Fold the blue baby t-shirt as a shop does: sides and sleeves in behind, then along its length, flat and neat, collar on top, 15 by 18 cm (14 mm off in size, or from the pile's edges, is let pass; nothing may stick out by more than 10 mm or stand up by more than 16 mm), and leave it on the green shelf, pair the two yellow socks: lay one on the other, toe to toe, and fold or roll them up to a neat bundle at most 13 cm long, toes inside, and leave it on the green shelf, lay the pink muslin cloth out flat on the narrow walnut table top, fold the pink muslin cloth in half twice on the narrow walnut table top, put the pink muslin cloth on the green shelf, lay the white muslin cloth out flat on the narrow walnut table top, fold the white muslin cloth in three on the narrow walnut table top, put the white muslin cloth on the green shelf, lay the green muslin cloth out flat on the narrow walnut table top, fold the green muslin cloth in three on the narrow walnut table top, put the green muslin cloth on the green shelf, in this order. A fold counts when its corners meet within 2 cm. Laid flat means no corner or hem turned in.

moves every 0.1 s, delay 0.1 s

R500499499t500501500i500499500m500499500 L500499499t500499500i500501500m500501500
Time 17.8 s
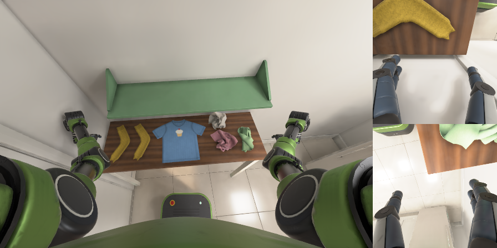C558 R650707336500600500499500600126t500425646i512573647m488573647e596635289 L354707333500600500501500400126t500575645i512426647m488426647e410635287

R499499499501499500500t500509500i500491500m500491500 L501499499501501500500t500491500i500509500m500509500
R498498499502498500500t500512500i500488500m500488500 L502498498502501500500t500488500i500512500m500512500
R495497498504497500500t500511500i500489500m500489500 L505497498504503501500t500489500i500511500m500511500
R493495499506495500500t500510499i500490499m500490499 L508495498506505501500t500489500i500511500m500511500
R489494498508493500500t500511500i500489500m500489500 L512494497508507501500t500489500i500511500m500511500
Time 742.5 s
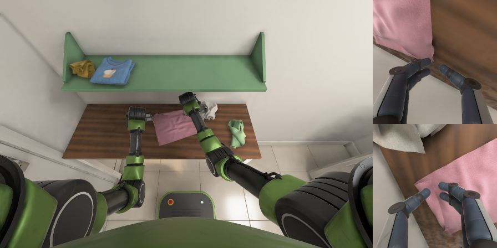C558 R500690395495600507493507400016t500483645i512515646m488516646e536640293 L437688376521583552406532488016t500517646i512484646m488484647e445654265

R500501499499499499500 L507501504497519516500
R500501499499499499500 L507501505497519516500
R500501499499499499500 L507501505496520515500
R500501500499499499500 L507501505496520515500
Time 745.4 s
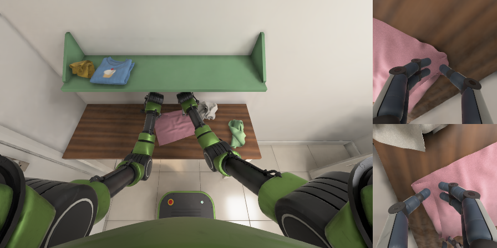C558 R499693395500600500500500400016t500483645i512515646m488516646e533637297 L448693388500600500436500577016t500517646i512484646m488484647e450645288

R500504499 L501503499
R500505499 L500505499
R501507499 L500508499
R501508499 L500509499
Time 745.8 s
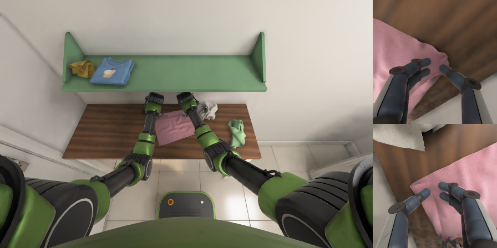C558 R499695395500600500500500400016t500483645i512515646m488516646e533637297 L448695388500600500436500577016t500517646i512484646m488484647e450645288

R501509499 L500509499
R501508499 L500508499
R500506499 L501506499
R500504499 L501504499
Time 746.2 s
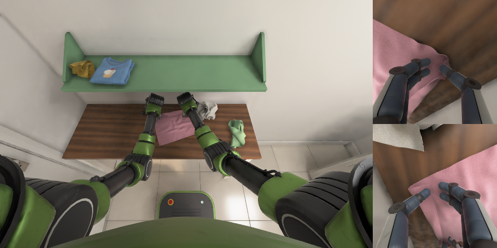C558 R499698395500600500500500400016t500483645i512515646m488516646e533637297 L448698388500600500436500577016t500517646i512484646m488484647e450645288

hold
hold
L500500499
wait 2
Rt500491500i500509500m500509500 L500500500t500509500i500491500m500491500
Rt500481500i500518500m500517500 L499500500t500520500i500483500m500483500
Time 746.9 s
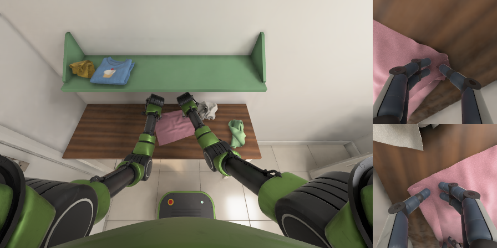C558 R499698395500600500500500400016t500483645i512515646m488516646e533637298 L448698388500600500436500577016t500517645i512484646m488484647e450645288

R501499500t500469499i500524500m500524500 L499500501t500532499i500476500m500477500
Rt500464497i500526500m500525500 L498500501t500535497i500477500m500477500
Rt500474498m500518500 L498500502t500530496
R500499500t500493500 Lt500515498m500487500
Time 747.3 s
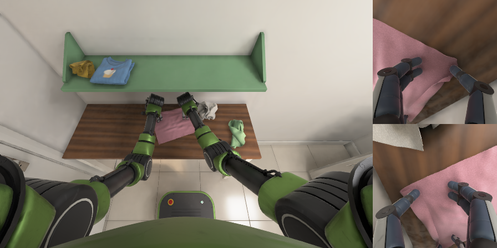C558 R499698395500600500500500400073t500450644i512540647m488541647e533637298 L448698389500600500436500577071t500549644i512461647m488462647e450645289

R500499500t500505502 L499499501t500496501m500491499
L499499501t500488503m500493499
R500499500i500497500m500497500 L498499501
Rt500506500i500494500m500494500 L498499501t500493501m500501500
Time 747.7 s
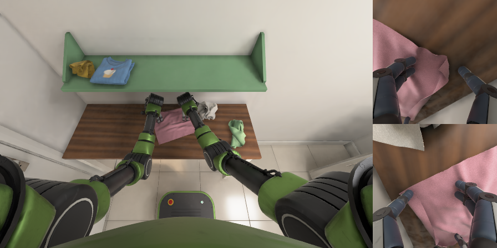C558 R499698395500600500500500400080t500450646i512547647m488547647e533636298 L447698389500600500436500577080t500551645i512455647m488452646e450645289

L498499501m500503500
L499499502m500504500
R501499500t500503500i500496500m500496500 L499499502
L499499502
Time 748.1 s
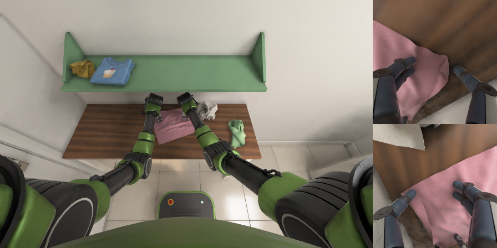C558 R499698395500600500500500400070t500455645i512542647m488542647e533636298 L446698390500600500436500577075t500546645i512455647m488454646e450644290

L499499501
R500499500i500498500m500498500 L499499501
L498499501
R500499500 L498499501
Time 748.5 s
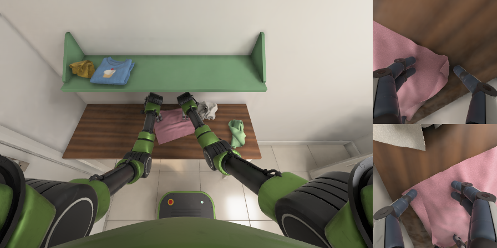C558 R499698395500600500500500400066t500456646i512539647m488539647e533636298 L446698391500600500436500577074t500546645i512455646m488455646e449644291

L498499501
L499499501
L499499501
R501499500 L499499501
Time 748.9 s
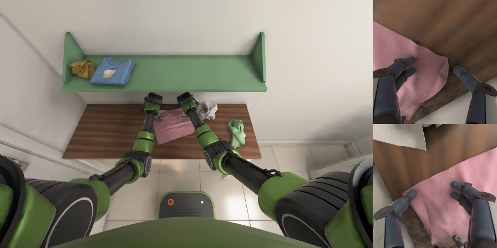C558 R499698396500600500500500400065t500456646i512539647m488538647e533636298 L445698391500600500436500577074t500546645i512455646m488455646e449644291

L499499501
hold
hold
hold
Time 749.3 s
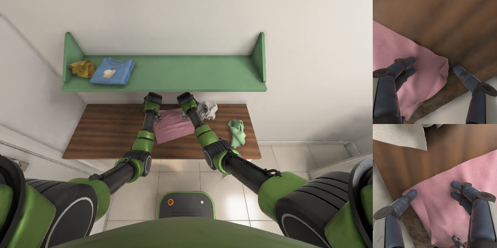C558 R499698396500600500500500400065t500456646i512539647m488538647e533636299 L445698392500600500436500577074t500546645i512455646m488455646e449643292

R500500499502500500500
R501500499504500500500t500496500i500505500m500505500
R501500498504500500500t500488501i500515501m500515501 L501499498
R501500497503500500500t500483500i500521500m500521500 L501499497
R501501496i500520499m500520499 L502499495
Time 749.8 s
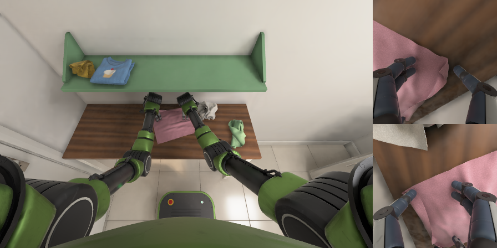C558 R499698396500600503500503400079t500450646i512545647m488545647e533637297 L445698392500600500436500577074t500546645i512455646m488455646e449644292

R501502495t500492499i500516498m500516498 L502499494
R501502495i500511498m500511498 L502499494
R501501495i500508499m500508499 L502499494
R501500495t500499500 L502499493
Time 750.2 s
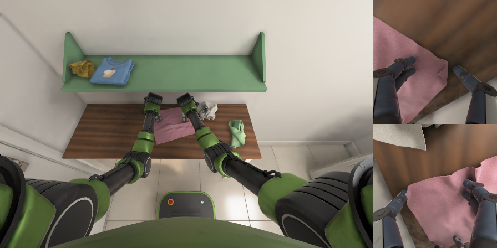C558 R499698395500600504500504400108t500439645i512564646m488564646e534638296 L445698390500600500436500577074t500546645i512455646m488455646e449644290

R501500495i500501500m500502500 L502499493
R501500495t500501501i500499501m500500501 L502499493
R501500494t500506501i500494502m500494502 L502500493
R501500494t500509501i500491502m500490502 L502499493
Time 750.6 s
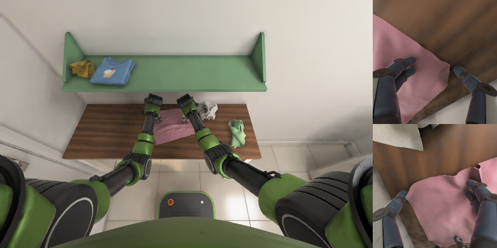C558 R499698394500600504500504400111t500439646i512567646m488567646e534639295 L446698388500600500436500577074t500546645i512455647m488455646e449645288

Rt500513501i500488502m500487502 L502499494
R500501495500500500500 L502499494
R500501496t500505500 L502500493
R500501496t500501499i500495500m500495500 L502500493
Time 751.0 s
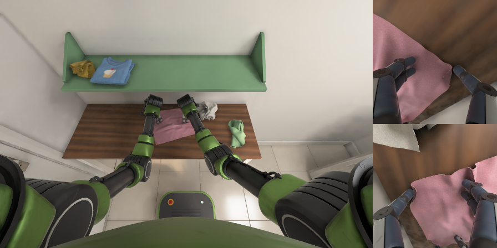C558 R499698393500600503500503400088t500451647i512557648m488557648e534639294 L447698387500600500436500577074t500546645i512455646m488455646e449646287

R501501496t500499499 L502500493
R501501496t500498499m500498499 L501499495
R501501496t500499500m500498500 L501499495
hold
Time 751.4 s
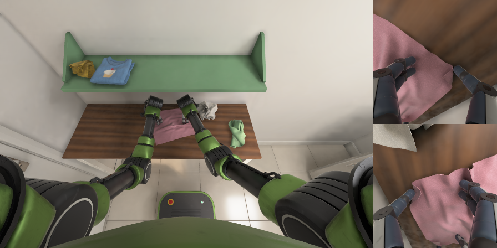C558 R499698392500600503500503400087t500450646i512554647m488554647e534640293 L447698385500600500436500577074t500546645i512455646m488455646e449647285

Ri500499500m500499500
hold
Rt500499500
Rm500501500
hold
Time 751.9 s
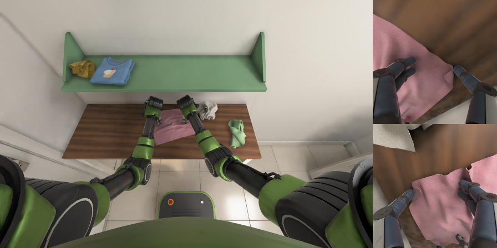C558 R499698391500600503500503400087t500449646i512554647m488553647e535640293 L447698384500600500436500577074t500546645i512455646m488455646e449647285

hold
R501500499 L500498500
R501499500 L500497500
R501497501 L500495500
R501495503 L500493500
R500493504 L499492500
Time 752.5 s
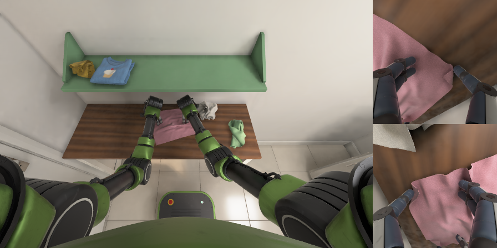C558 R499698392500600503500503400087t500449646i512553647m488554647e534640293 L447697385500600500436500577074t500546645i512455646m488455646e449647285

R500493504t500493500i500503500m500503500 L499492500
R500494503t500489500i500507500m500507500 L499493500
R500495502t500490499 L500494500
hold
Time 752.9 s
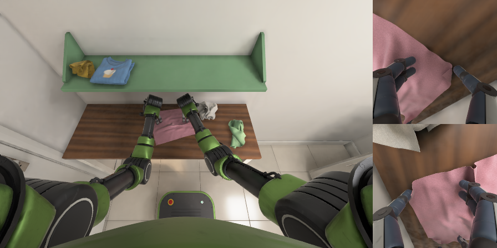C558 R499696393500600503500503400098t500442646i512557647m488558647e534639294 L446695385500600500436500577074t500546645i512455646m488455646e449647285

hold
hold
hold
R501498499t500509500i500493499m500493499 Lt500491500i500509500m500509500
Rt500513500i500489499m500490499 Lt500487500i500512500m500513500
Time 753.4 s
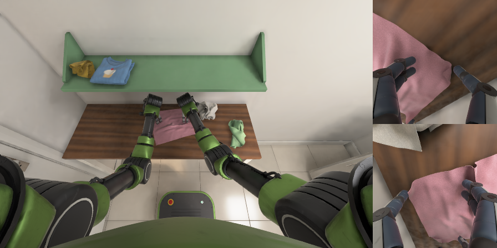C558 R499696393500600504500504400102t500440645i512559647m488559647e534639294 L447695385500600500436500577072t500545645i512456647m488456646e449647285

R501497499t500513500i500489499m500489499 L502499500501499500500t500488500i500512500
R501496499t500512500i500488500m500488500 L502499501t500488500i500512500m500512500
R500495499499500500500t500512500i500487500m500487500 L503499502501498500500t500488500i500512500m500511500
R500494499t500503500i500497500m500497500 L504498502500498501500t500488500i500512500m500511500
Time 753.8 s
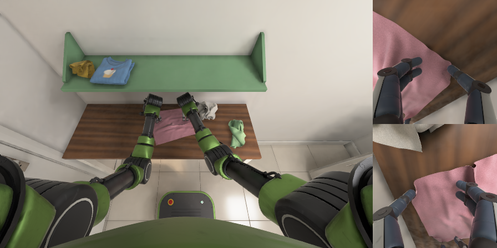C558 R499695393500600503500503400072t500456645i512544646m488545646e534639294 L447695385500600501435500576042t500529645i512471647m488470646e449647286

R500493499t500511499i500491500m500492500 L505498503500498501500t500488500i500512500m500511500
R501493499499500500500t500503500i500496500m500495500 L505498503500498501500t500499500i500503500m500504500
R501492499t500509499i500493500m500492500 L505498503501497501500t500494498i500505498m500504499
R501492499499500500500t500499500i500499500m500498500 L505498503t500497500i500503500m500502500
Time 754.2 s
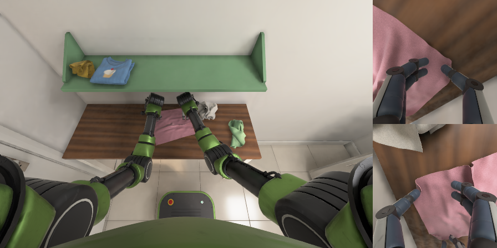C558 R499693393500600502500502400058t500463645i512538646m488538646e534639295 L448694387499600501433499575025t500521645i512480646m488479646e450646287

R500492499 L506498504501497500500i500504500m500504500
R500492499499500500500 L505498504m500503501
R500492499499500500500 L505498504501497500500m500503501
R500493499 L504498503t500493498i500506499m500505499
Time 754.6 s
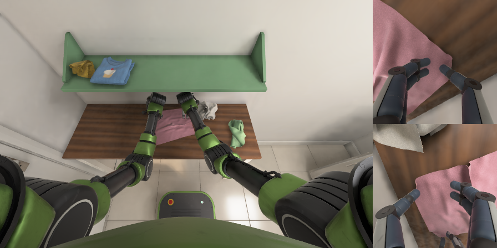C558 R499690393500600501500501400059t500462645i512538646m488537646e534638296 L450694388499600501431498573018t500517645i512483646m488482647e451645289

R501494499499500500500 L504499502500498501500t500499500i500501500m500502500
R501495499 L504499502500498501500
R501495499 Lt500503501
hold
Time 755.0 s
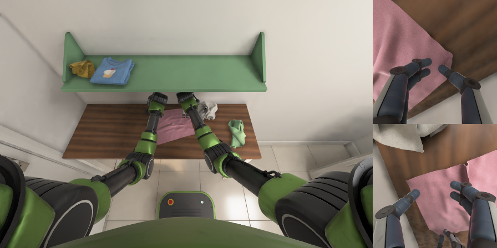C558 R499689393500600500500500400059t500461645i512538646m488538646e534638296 L451694389498600502430498571014t500516645i512485646m488484646e452644290

hold
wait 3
L501500499
L501502500
L501504500
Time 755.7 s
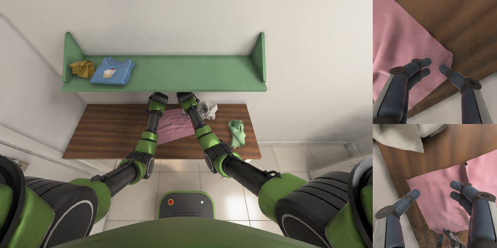C558 R499689393500600500500500400059t500461645i512538646m488538646e534638296 L451694389498600502429498571015t500517645i512485646m488484647e452644290

L501506500
L501508499
L501509499
L501508499
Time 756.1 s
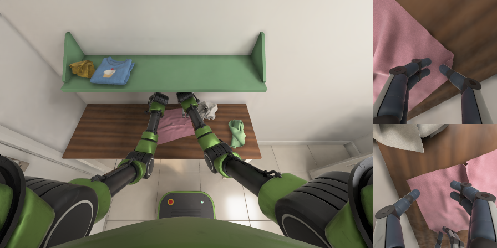C558 R499689393500600500500500400059t500461645i512538646m488538646e534638296 L451696389498600502429498571015t500517645i512485646m488484647e452644290

hold
L500503499
L500501499
hold
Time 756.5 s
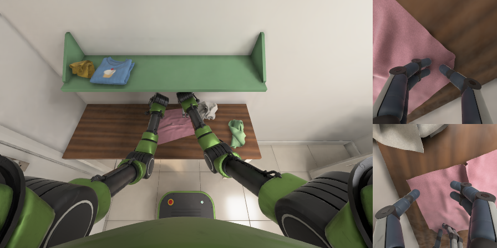C558 R499689393500600500500500400059t500461645i512538646m488538646e534638296 L451698389498600502430497571015t500517645i512485646m488484646e452644290

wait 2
L499500500t500505500i500495500m500495500
L499500501t500515500i500486500m500485500
L498500502t500526499i500479500m500473499
L498500502t500532498i500472500m500466498
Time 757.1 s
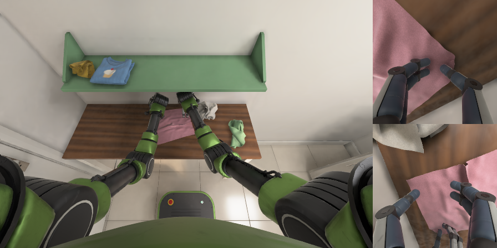C558 R499689393500600500500500400059t500461645i512538646m488538646e534638296 L451698390498600502429498571029t500524645i512479646m488478646e452644291

L497500502t500519499i500474499m500469497
L497500502t500506500i500479499m500477497
L497500502t500497501i500485499m500498501
L497500502t500496501m500509502
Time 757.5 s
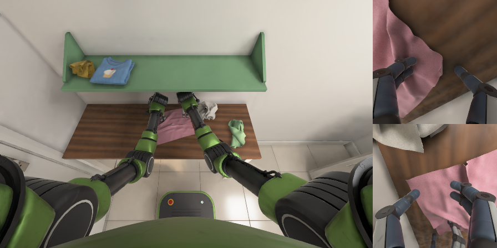C558 R499689393500600500500500400059t500461645i512538646m488538646e534638296 L450698391498600501429498571082t500546645i512450645m488445644e452643292

L497499502i500497500m500513503
L497499502i500501501
R500499499 Li500508501m500507501
L497500502i500510501m500506500
